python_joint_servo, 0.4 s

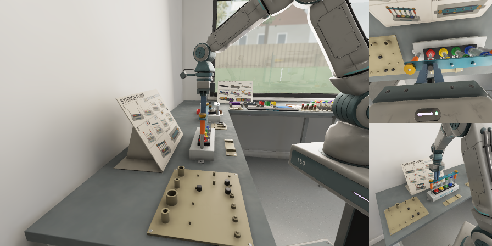R joints 18 25 -20 99 10 58 -23, 473 -280 194, 0 1 -100, -34 -94 0, 15. Torso joints 492. Camera 679 421 338, -17 -95 -26, -98 18 -1
arm.servo_j([0.322, 0.432, -0.356, 1.733, 0.174, 1.015, -0.393])
arm.gripper.move(0.015)
torso.move(0.492)

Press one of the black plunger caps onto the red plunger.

arm.servo_j([0.326, 0.452, -0.351, 1.743, 0.181, 0.991, -0.397])
arm.gripper.move(0.000)
